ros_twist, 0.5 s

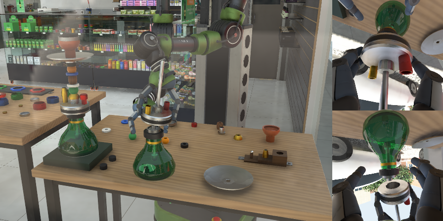R 542 34 835, 60 65 -47, -74 68 0, 101, tips 0 -60 145, 12 58 146, -12 58 146. L 580 97 917, 39 9 -91, -50 86 -13, 95, tips 0 55 145, 12 -57 147, -12 -58 147. Base. Camera 1451 727 1277, -79 -54 -31, -56 83 0

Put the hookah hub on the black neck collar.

right_twist: {linear: {x: 0.000, y: 0.000, z: 0.000}, angular: {x: 0.00, y: 0.00, z: 0.00}}
right_gripper: {position: 0.101}
right_thumb: {thumb_x: 0.000, thumb_y: 0.000, thumb_z: 0.000}
right_index: {index_x: 0.000, index_y: 0.000, index_z: 0.000}
right_middle: {middle_x: 0.000, middle_y: 0.000, middle_z: 0.000}
left_twist: {linear: {x: 0.011, y: -0.012, z: 0.003}, angular: {x: 0.18, y: 0.00, z: -0.29}}
left_gripper: {position: 0.081}
left_thumb: {thumb_x: 0.000, thumb_y: 0.000, thumb_z: 0.000}
left_index: {index_x: 0.000, index_y: 0.000, index_z: 0.000}
left_middle: {middle_x: 0.000, middle_y: 0.000, middle_z: 0.000}
cmd_vel: {linear: {x: 0.000, y: 0.000}, angular: {z: 0.000}}
